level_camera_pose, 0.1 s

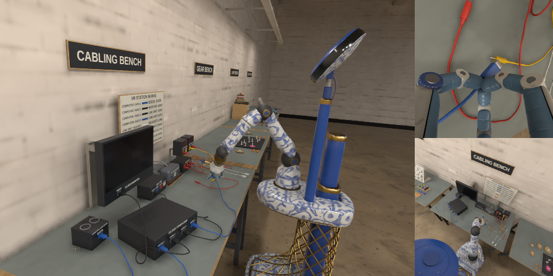R 72 639 1520, -15 84 52, 72 -27 64, 1, tips 0 -10 132, 5 3 130, -8 5 132. Base. Camera 702, 1 24 97, 100 -6 0
R518660630485584552572473564001t500500500i500500500m500500500 B500500500

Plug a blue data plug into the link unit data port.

R510654623479583551564472572000t500509493i491495493m512492489
